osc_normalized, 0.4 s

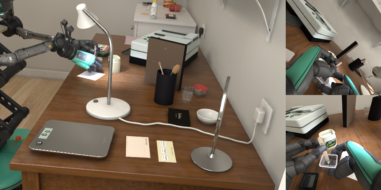R 509 46 19, 21 68 -70, 96 -28 2, 32, tips 15 21 124, 24 67 125, 7 68 125, -10 43 56, -22 42 51. L 506 64 92, 55 -83 -10, -83 -55 -2, 0, tips 15 -42 124, 24 -54 125, 6 -54 125, -11 -43 56, -22 -42 51. Base. Camera 737 -1382 529, 1 91 -41, 100 3 9

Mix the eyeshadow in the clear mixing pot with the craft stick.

[0.000, 0.000, 0.000, 0.000, 0.000, 0.000, 0.64, 0.000, 0.000, 0.000, 0.000, 0.000, 0.000, 0.000, 0.000, 0.000, 0.000, 0.000, 0.000, 0.000, 0.000, 0.000, 0.000, 0.000, 0.000, 0.000, 0.000, 0.000, 1.00, 0.000, 0.000, 0.000, 0.000, 0.000, 0.000, 0.000, 0.000, 0.000, 0.000, 0.000, 0.000, 0.000, 0.000, 0.000, 0.000, 0.000, 0.000]
